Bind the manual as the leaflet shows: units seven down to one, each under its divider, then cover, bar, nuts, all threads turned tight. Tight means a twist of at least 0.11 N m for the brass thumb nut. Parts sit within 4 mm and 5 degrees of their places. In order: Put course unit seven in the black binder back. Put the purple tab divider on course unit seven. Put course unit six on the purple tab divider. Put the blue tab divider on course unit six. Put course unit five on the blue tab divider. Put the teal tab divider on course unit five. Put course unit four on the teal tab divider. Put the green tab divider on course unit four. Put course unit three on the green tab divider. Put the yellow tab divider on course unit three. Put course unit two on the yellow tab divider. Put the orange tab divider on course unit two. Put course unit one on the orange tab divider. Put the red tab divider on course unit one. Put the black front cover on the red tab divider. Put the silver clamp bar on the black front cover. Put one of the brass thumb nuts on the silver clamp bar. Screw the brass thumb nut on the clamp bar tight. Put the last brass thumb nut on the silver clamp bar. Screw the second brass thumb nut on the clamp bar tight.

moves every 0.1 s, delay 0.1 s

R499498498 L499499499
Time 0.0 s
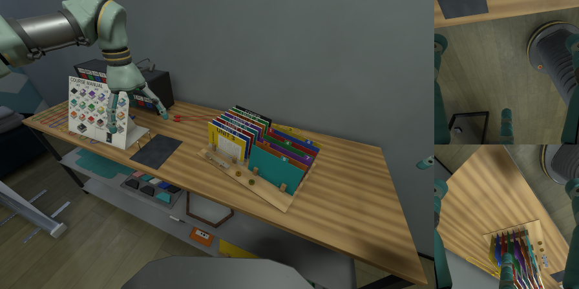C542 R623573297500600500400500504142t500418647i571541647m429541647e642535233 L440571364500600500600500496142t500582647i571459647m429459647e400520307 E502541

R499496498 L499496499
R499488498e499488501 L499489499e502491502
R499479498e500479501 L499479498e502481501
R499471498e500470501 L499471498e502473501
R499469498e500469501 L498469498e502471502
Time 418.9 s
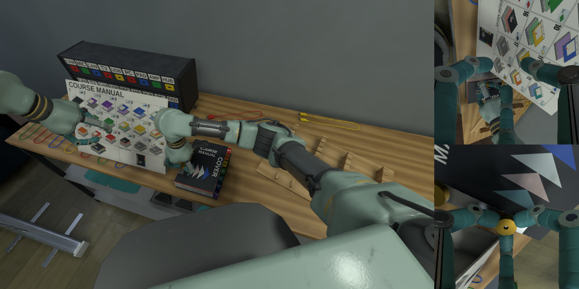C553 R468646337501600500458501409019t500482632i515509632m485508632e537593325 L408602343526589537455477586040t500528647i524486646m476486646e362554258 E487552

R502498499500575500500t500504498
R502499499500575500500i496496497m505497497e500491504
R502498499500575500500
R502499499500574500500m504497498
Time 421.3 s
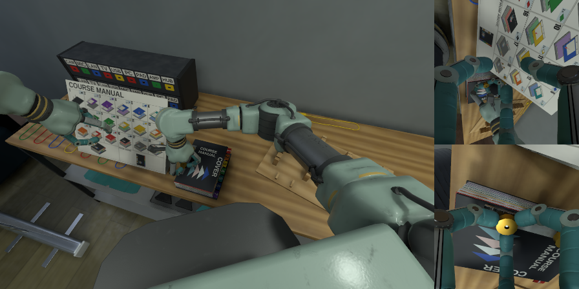C553 R468646337500600500544500590022t500481632i517510633m484509633e538580331 L408602343526589537455477586040t500528647i524486646m476486646e361555258 E487552

R501499499500432500500i503501499
R501499499500428500500m498501500
R501498499500426500500t500499500m498501500
R501498499500426501500i501501500
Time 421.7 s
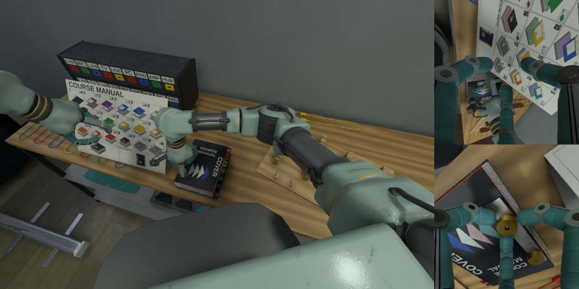C553 R468646337500600500475500597028t500478632i519511632m481511633e538583330 L408602343526589537455477586040t500528647i524486646m476486646e362554258 E487552

R501498500500425501500t500499500e499513494
R502499499500425500500
R502499499500425500500
R501499499500425500500
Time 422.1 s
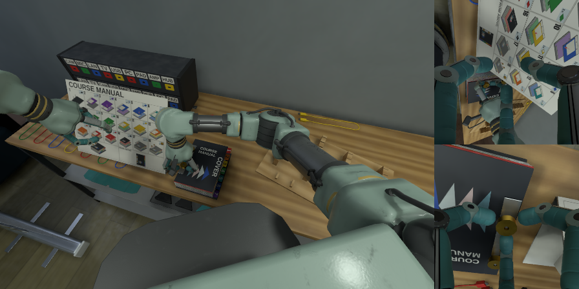C553 R468646337500600500412500548030t500477632i520512632m480511633e538586329 L408602343526589537455477586040t500528647i524486646m476486646e362554258 E487552

R501499499500425500500e497512494
R501499500500425500500
R501499499500426500500
R501499499500426501500
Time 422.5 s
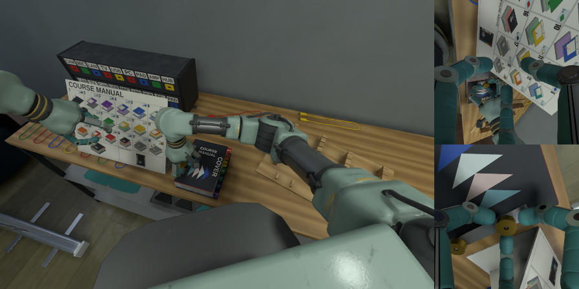C553 R468646337500600500405500469030t500477632i520512632m480511633e538589327 L408602343526589537455477586040t500528647i524486646m476486646e362554258 E487552

R501498499500426501500e497511493
R501498499500425501500
R501498499501425500500
R501499499501425500500
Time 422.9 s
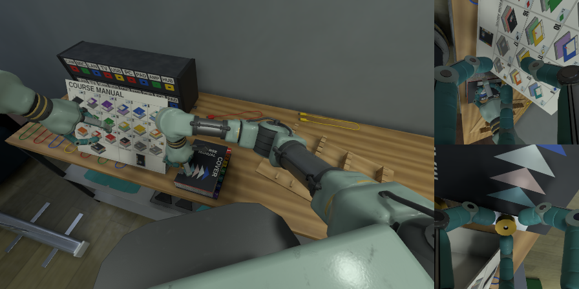C553 R468646337500600499448499414030t500477632i520512632m480511633e537593325 L408602343526589537455477586040t500528647i524486646m476486646e362554258 E487552

R501499499501425500500e495511493
R501499499500425500500
R502498499500425500500
R502498499500426500500
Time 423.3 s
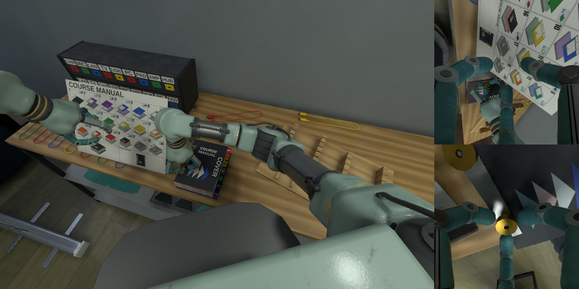C553 R468646337500600500537500407030t500477632i520512632m480511633e537596323 L408602343526589537455477586040t500528647i524486646m476486646e362554258 E487552

R502499499500426500500e495510492
R501499499500438500500
R501499499500459500500
hold
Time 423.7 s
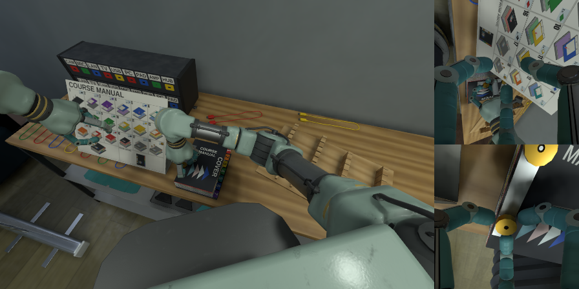C553 R468647337500600500591500458030t500477632i520512632m480511633e536599322 L408602343526589537455477586040t500528647i524486646m476486646e362555258 E487552

hold
hold
hold
R501498499t500504500i497498500m504498500
R501498499500500501500t500505500
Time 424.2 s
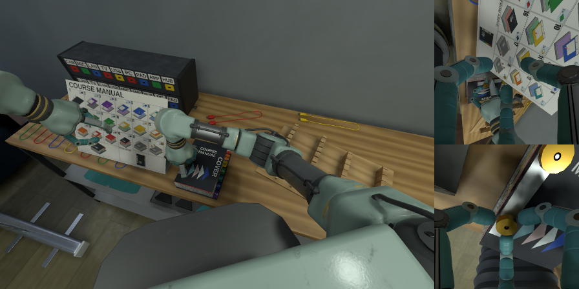C553 R468647337500600500595500468030t500477632i520512632m480511633e535599321 L408602343526589537455477586040t500528647i524486646m476486646e362555258 E487552

R501498500i496498500m505498500
Rt500501500i499499500m501500499
Rt500505497i491495495m509495494
R502498500500504500500t500510493i485491489m515491488
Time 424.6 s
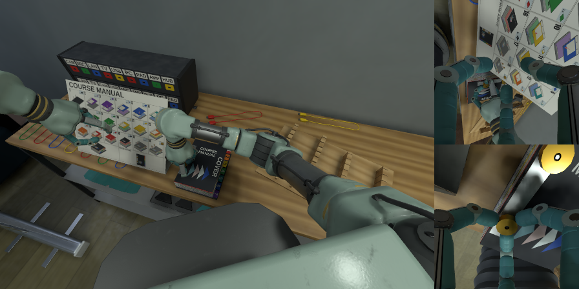C553 R468647337500600500595500468022t500481632i517510632m484510633e536599321 L408602343526589537455477586040t500528647i524486646m476486646e362555258 E487552

R501498499500523500500i486492490m514492490
R501497499500545500500t500510494i487492490m514492490
R501497499501562500500t500508495i488493492m512493492e500493505
R501497500501571500500t500507496i489494493m510493493
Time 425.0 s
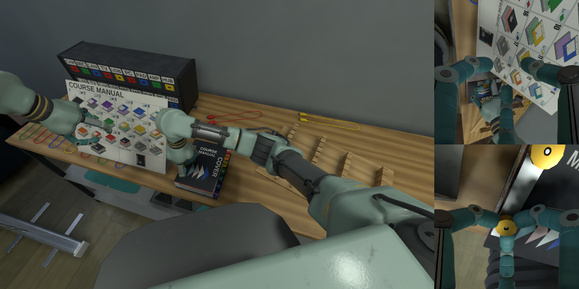C553 R468647337500600500587500451018t500483631i515509631m486509631e536599322 L408602343526589537455477586040t500528647i524486646m476486646e362555258 E487552

R501497500500574500500t500508495i488494492m511492492
R501497500500575500500e500491505
R501497500500575500500
R501497500500575500500
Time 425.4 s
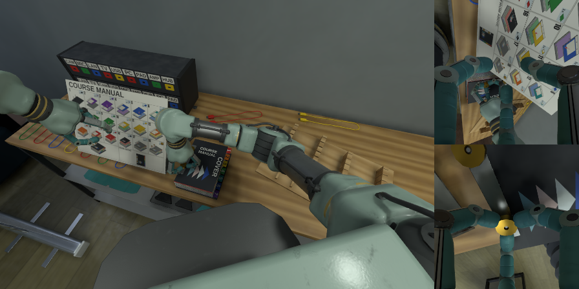C553 R468647337500600500527500404018t500483631i515509631m486509631e537596324 L408602343526589537455477586040t500528647i524486646m476486646e362554258 E487552

R501497500500575500500t500507495i489494492m510493492
R502497500500575500500i490494493m509493494e500491505
R502498499500575500500t500506496
R502497499500575500500
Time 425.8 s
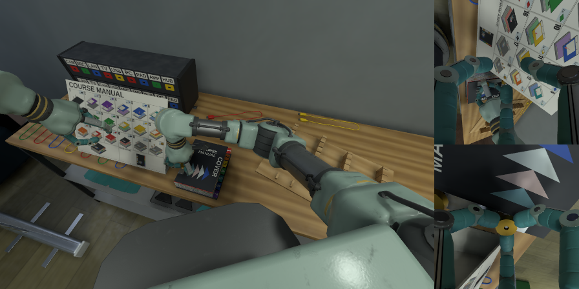C553 R468647337500600500448500414018t500483631i515509631m486509631e537593325 L408602343526589537455477586040t500528647i524486646m476486646e362555258 E487552

R501497499500575500500i491495493
R502497500500575500500e499490505
R502498500500575500500i491495494m509494494
R502498499500575500500
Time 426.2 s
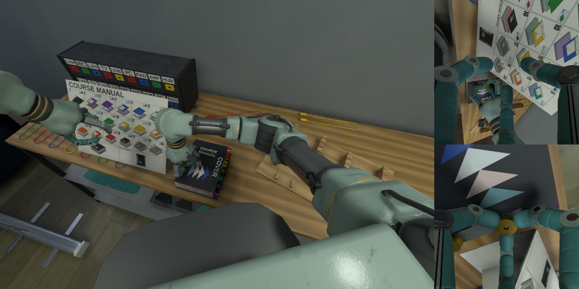C553 R468647337501600500402501479018t500482631i515509631m486508631e538589327 L408602343526589537455477586040t500528647i524486646m476486646e362555258 E487552

R502497499500575500500
R502497499500575500500e499491504
R502498499500575500500
R502497499500575500500
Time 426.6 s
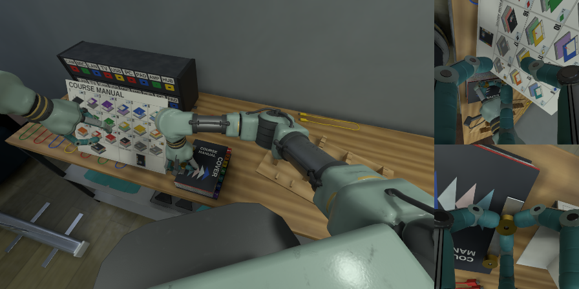C553 R468647337501600500418501557018t500482631i515509631m486509631e538586329 L409602343526589537455477586040t500528647i524486646m476486646e362554258 E487552

R502497499500575500500
R501497499500575500500
R501497499500575500500e499492503
R501497499500571500500
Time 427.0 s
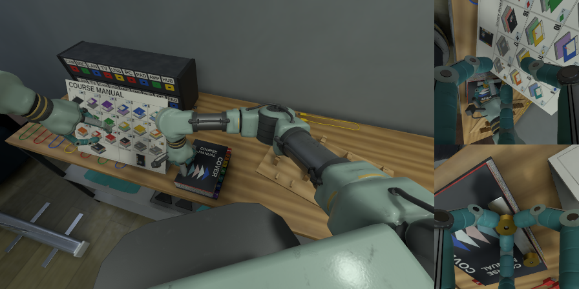C553 R468647337501600499486501599018t500482631i515509631m486509631e538583330 L408602343526589537455477586040t500528647i524486646m476486646e362554258 E487552

R501497499500552500500
hold
R501497499501512500500
Rt500503498i495497496m504495497
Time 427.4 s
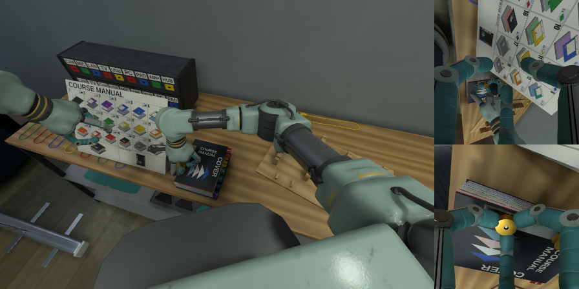C553 R468647337500600499545501589018t500482631i515509631m486509631e538580331 L408602343526589537455477586040t500528647i524486646m476486646e362554258 E487552

hold
R501497499500500501500
Rt500504497i494497496m505496496
Rt500505497m506495496
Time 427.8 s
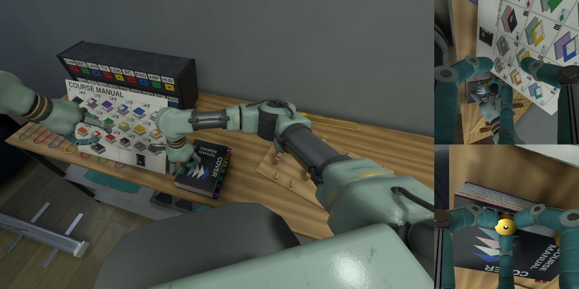C553 R468646337500600500550500587019t500481632i516509631m485508632e538580331 L408602343526589537455477586040t500528647i524486646m476486646e362554258 E487552

hold
hold
Ri493496496
R501497498
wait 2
Rt500504498i495497497m505497497
R500497499500496500500t500501499i498499499m502499499
R500497499500477500500t500499500i501500500m499500500
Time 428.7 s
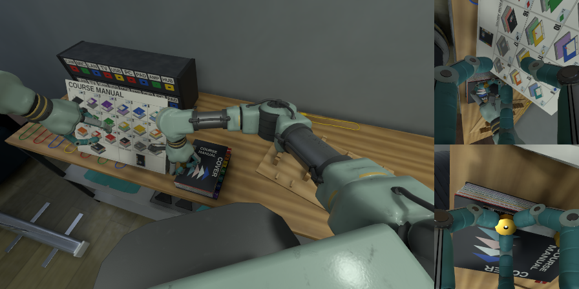C553 R468646337500600499550501587019t500482632i516509632m485508632e538580331 L408602343526589537455477586040t500528647i524486646m476486646e362554258 E487552

R500498499500455500500t500498500i502501500m498501500
R501498499500438500500t500496500i503502500m498501500
R501499500500430500500i503502500m498501499e498512495
R501499500500427500500m499501499
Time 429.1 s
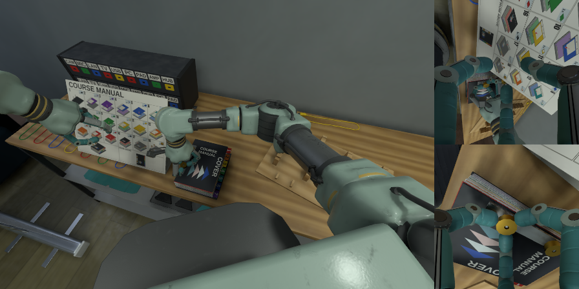C553 R468646337500600499515501599024t500479632i517510632m482509633e538581331 L408602343526589537455477586040t500528647i524486646m476486646e361554258 E487552

R501500499500426500500m499501499
R502499499500425500500m499502500
R502499499500425500500e498512494
R502499499500425500500t500500501m499501501
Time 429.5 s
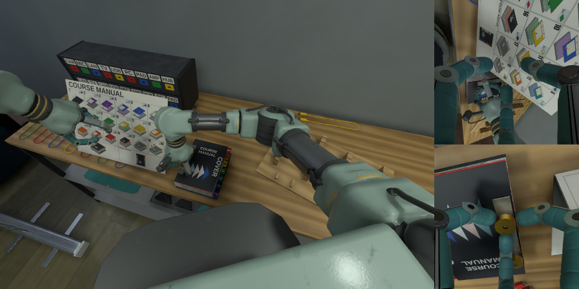C553 R468646337501600499440501580028t500477632i519511632m481510632e537584329 L408602343526589537455477586040t500528647i524486646m476486646e362554258 E487552

R501499499500425500500i501501501
R501498499500425501500
R501499499500425500500e497512494
R501498499500426501500
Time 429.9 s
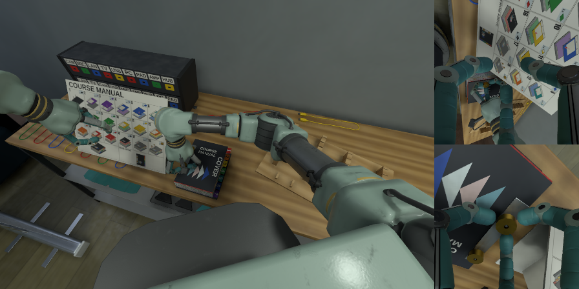C553 R468646338501600500401501510030t500477633i520512633m480511633e537588328 L408602343526589537455477586040t500528647i524486646m476486646e362554258 E487552

R501499499500426500500
R501498499500425500500
R501498499500425500500e496511493
R501498499500425500500
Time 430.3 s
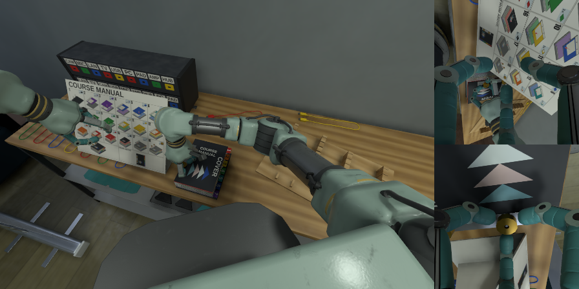C553 R468646337501600500424500435030t500477633i520512633m480511633e537591326 L408602343526589537455477586040t500528647i524486646m476486646e362554258 E487552

R501499499500425501500
R501499499500425501500
R502499499500425501500e497511493
R502499499501426500500
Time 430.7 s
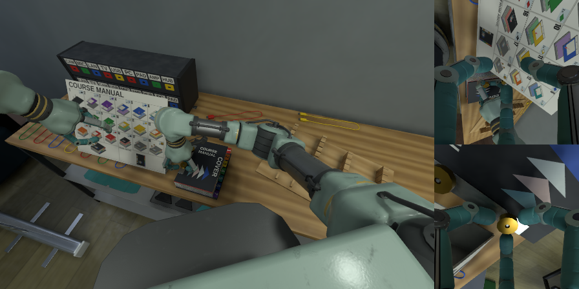C553 R468646338500600500496500400030t500477633i520512633m480511633e537594324 L408602343526589537455477586040t500528647i524486646m476486646e362554258 E487552

R501498499501426500500
R501499499500426500500e495510493
R501498499500429500500
R501499499500448500500
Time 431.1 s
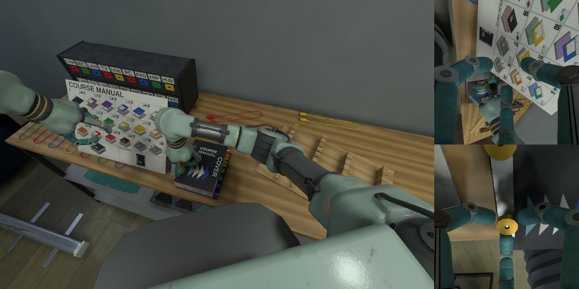C553 R468646338500600500570500429030t500477633i520512633m480511633e536597322 L408602343526589537455477586040t500528647i524486646m476486646e362554258 E487552

R501498499500470501500
hold
R501498499500496500500
hold
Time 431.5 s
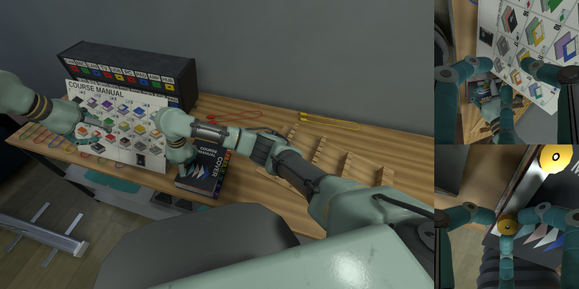C553 R468646338499600500594500467030t500477633i520512633m480511633e536599321 L408602343526589537455477586040t500528647i524486646m476486646e362554258 E487552

hold
R502499499t500505500i495497500m504498500
hold
Rt500505500m505498500
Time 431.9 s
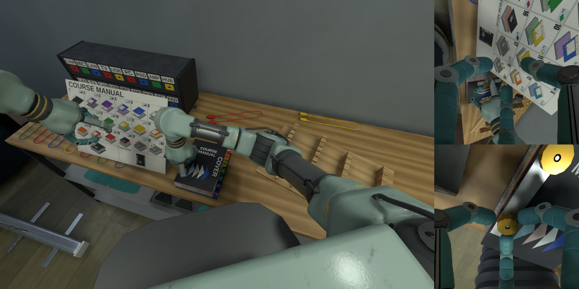C553 R468646337500600500595500468030t500477633i520512633m480511633e535599321 L408602343526589537455477586040t500528647i524486646m476486646e362554258 E487552

R502500499t500502499i497498498m503498498
Rt500507495i490494492m510494493
R502500500500504500500t500511492i485491488m515491488
R501499500500523500500t500510493i486492490m513493490
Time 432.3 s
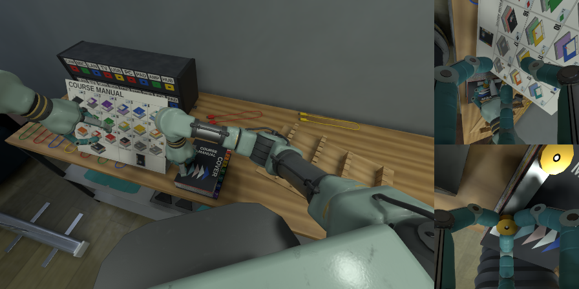C553 R468646337500600500595500468021t500482633i516509633m484509632e536599321 L408602343526589537455477586040t500528647i524486646m476486646e362554258 E487552

R501498500500545500500t500508495i488494492m512493492e499495502
R501498499501563500500
R501498499500571500500i488495493m511493493
R501498499500573500500t500508495i487495492m512492492e500492505
